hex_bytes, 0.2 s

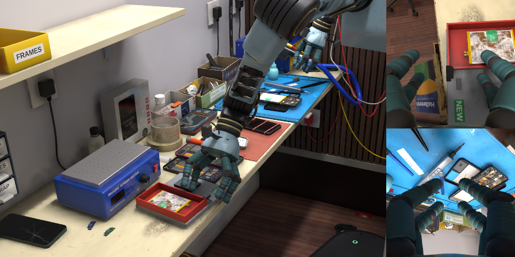R 342 541 1642, -42 91 -3, 7 0 -100, 20, tips 19 -18 131, 19 18 131, -19 18 131, -19 -18 131. L -3 593 958, -40 73 -55, -78 4 62, 79, tips 19 47 131, 19 -48 132, -19 -47 131, -19 48 132. Base. Camera 645, -2 42 91, 100 5 0

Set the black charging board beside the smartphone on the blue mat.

800800800800800800D1C8008008008008008008008008008008008007F78008018008008006048008147FF80080F8008007E98018007EF7FE800800800
